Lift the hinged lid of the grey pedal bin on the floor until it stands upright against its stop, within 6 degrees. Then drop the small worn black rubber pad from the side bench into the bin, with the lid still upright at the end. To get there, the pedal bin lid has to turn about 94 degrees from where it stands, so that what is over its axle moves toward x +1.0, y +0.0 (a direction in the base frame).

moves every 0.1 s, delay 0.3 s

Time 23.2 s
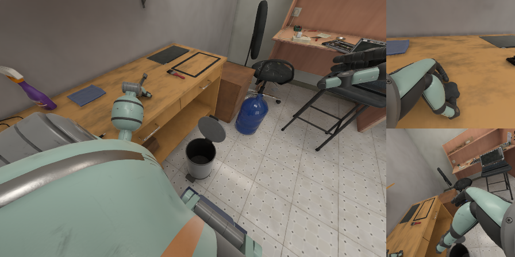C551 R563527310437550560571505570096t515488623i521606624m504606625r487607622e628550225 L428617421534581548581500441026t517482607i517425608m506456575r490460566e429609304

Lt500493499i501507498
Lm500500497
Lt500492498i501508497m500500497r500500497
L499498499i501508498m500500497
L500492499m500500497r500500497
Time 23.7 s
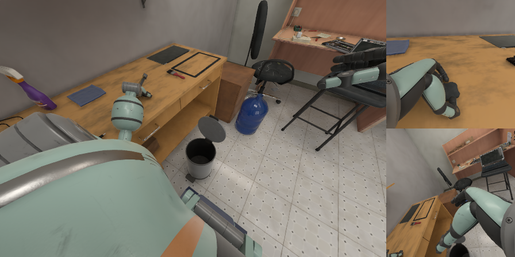C551 R563527310437550560571505570096t515488623i521606624m504606625r487607622e628550225 L428617421534581548581500441026t516482607i517425608m506456571r490460563e429609304

L502484498
L513480493500501501500m501500497r500499497
L526480487
L537482482501501502500i501508497m500500497r500499498
L543484479501501503500e520505499
L547488477501501503500m500499497r499499498e521506498
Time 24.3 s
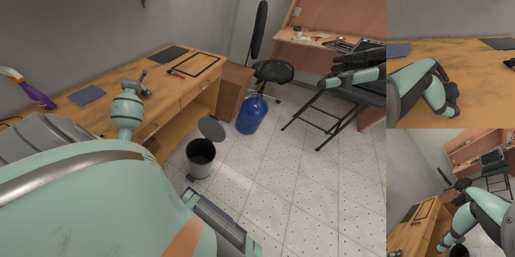C551 R563527310437550560571505570096t515488623i521606624m504606625r487607622e628550225 L432610419534581547580501440025t516481607i516425608m506456567r490459559e432610305

L547491477502502503500e524506497
L548495477502502504500e525506495
L548499477502502504500e525506493
L547506477503502504500e525507489
L546512478504502503500e514506489
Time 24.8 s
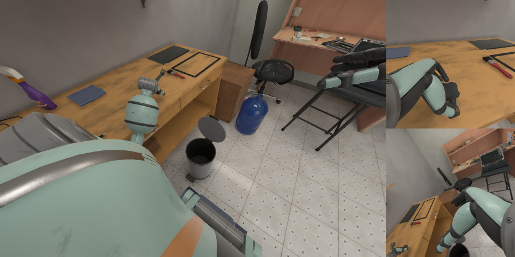C551 R563527310437550560571505570096t515488623i521606624m504606625r487607622e628550225 L457604408530582549579508439026t516481607i516425608m507455563r490458556e442614300

L543520479505502503500e504504489
L539528480505503503500e498503491
L535535483505503502500e496502492
L530540486505503502500e501503490
L526544487505504502500e501502491
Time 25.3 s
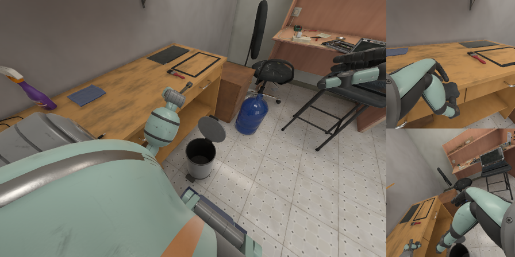C551 R563527310437550560571505570096t515488623i521606624m504606625r487607622e628550225 L482611396526580554576518438026t516481607i516425608m507455563r489458556e445617291

L522547489504505501500e497500497
L517548491503505500500e498499500
L514550492503505500500e504501499
L512550493502505499500e508501499
L511550493501505499500e510501502
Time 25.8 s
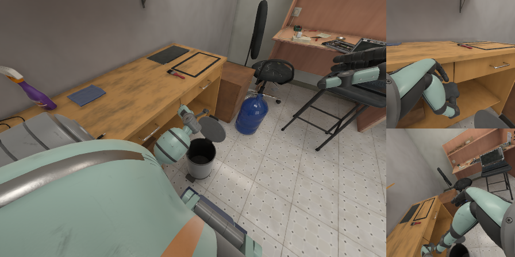C551 R563527310437550560571505570096t515488623i521606624m504606625r487607622e628550225 L497635390527576559571526435026t516481607i516425608m507455563r489458556e442618285

L510550494501506499500
L509551494500507498500
L509550494499507497500
L509550494497508497500e514497519
L509550494496509497500e512495527
